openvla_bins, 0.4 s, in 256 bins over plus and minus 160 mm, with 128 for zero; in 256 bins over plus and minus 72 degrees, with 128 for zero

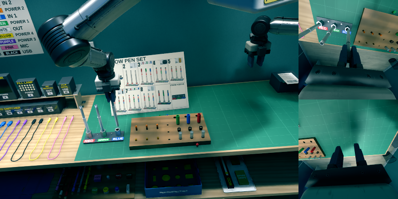R 494 -171 1098, 9 82 56, 99 -13 2, 32. L -164 -8 1017, 9 82 56, 100 -8 -5, 10. Base. Camera 770, -9 -82 -56

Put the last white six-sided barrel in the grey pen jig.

128 128 128 128 128 128 88 125 135 132 128 128 128 21 128 128 128
